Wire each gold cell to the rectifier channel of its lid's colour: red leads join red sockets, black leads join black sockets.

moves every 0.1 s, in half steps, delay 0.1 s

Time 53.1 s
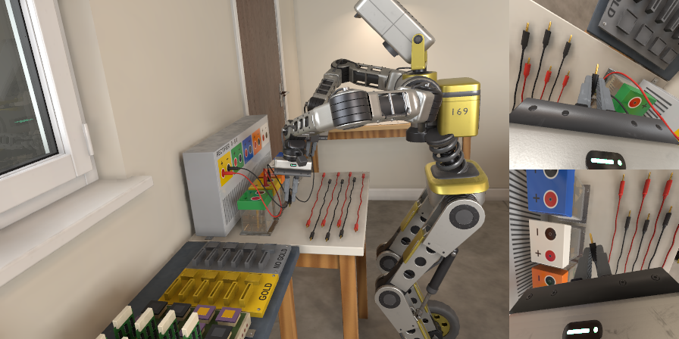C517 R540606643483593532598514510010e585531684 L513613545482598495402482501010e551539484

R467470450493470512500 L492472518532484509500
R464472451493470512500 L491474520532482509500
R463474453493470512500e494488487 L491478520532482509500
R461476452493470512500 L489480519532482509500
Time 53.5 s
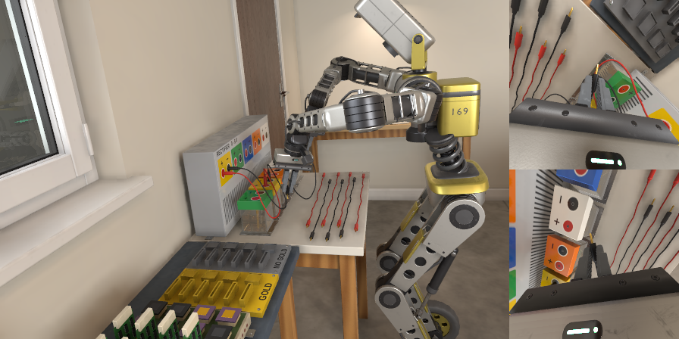C517 R533599632469592522592524531010e583528681 L511607549475596515404477484010e557540477

R459478451493468512500 L488482521532484509500
R458482452493468512500 L488484521532484509500
R457486454493470512500 L485486521532482509500
R456486453493470512500 L483488520532482509500
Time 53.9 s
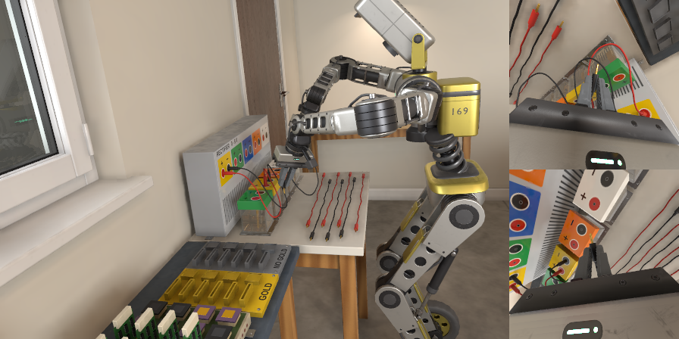C517 R524594622457590509580533549010e582528678 L509603553465588533409476467010e562542473

R452488455493470512500 L482490522532482509500
R451490457493470512500 L481490521532482509500
R450492459493470512500e490510489 L478492522532482509500
R447494460493470512500 L476496521532484509500
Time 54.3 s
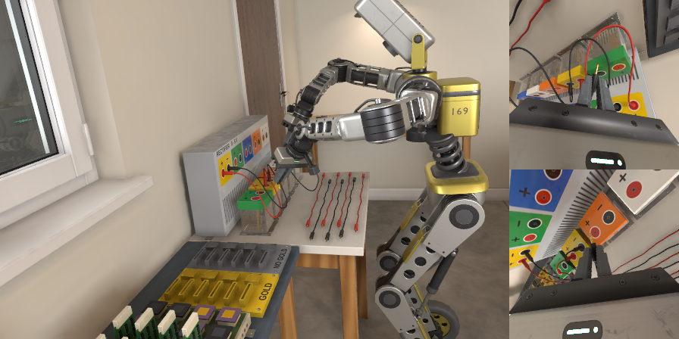C517 R514591612449586494565542564010e579530676 L505601558454576547416480449010e565545470

R445496463493470512500 L476498521532484509500
R442498464492470514500 L473500522532482509500
R438500468492470514500 L470502524532482509500
R435502473493470512500 L466506522532482509500
